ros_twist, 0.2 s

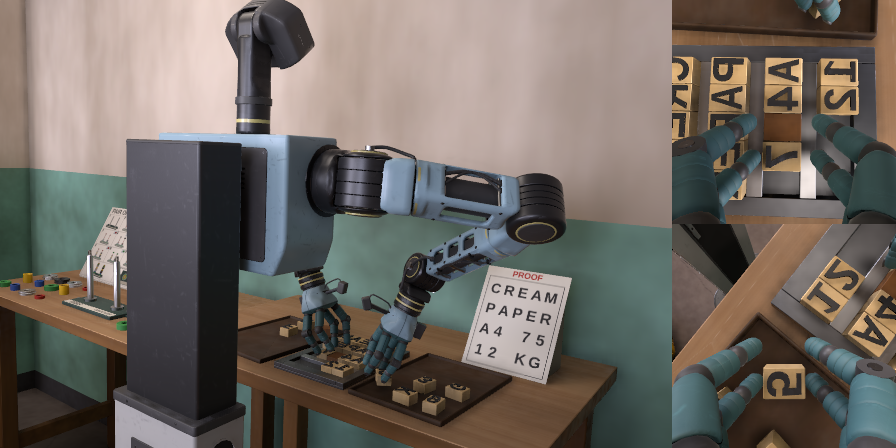R 286 -137 46, -25 32 -91, 79 62 0, 36, tips 19 -26 131, 19 26 131, -19 27 132, -19 -27 131. L 335 15 50, 3 -42 -91, -100 -1 -2, 46, tips 19 31 131, 19 -31 131, -19 -30 131, -19 33 131. Base. Camera -718 -772 484, 79 60 -12, 60 -80 4

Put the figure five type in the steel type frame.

right_twist: {linear: {x: -0.003, y: -0.001, z: 0.084}, angular: {x: 0.00, y: 0.00, z: 0.00}}
right_gripper: {position: 0.036}
right_thumb: {thumb_x: 0.000, thumb_y: 0.000, thumb_z: 0.000}
right_index: {index_x: 0.000, index_y: 0.000, index_z: 0.000}
right_middle: {middle_x: 0.000, middle_y: 0.000, middle_z: 0.000}
right_ring: {ring_x: 0.000, ring_y: 0.000, ring_z: 0.000}
left_twist: {linear: {x: 0.036, y: 0.021, z: 0.021}, angular: {x: 0.00, y: 0.01, z: 0.79}}
left_gripper: {position: 0.047}
left_thumb: {thumb_x: 0.000, thumb_y: 0.000, thumb_z: 0.000}
left_index: {index_x: 0.000, index_y: 0.000, index_z: 0.000}
left_middle: {middle_x: 0.000, middle_y: -0.008, middle_z: 0.000}
left_ring: {ring_x: 0.000, ring_y: 0.000, ring_z: 0.000}
cmd_vel: {linear: {x: 0.000, y: 0.000}, angular: {z: 0.00}}
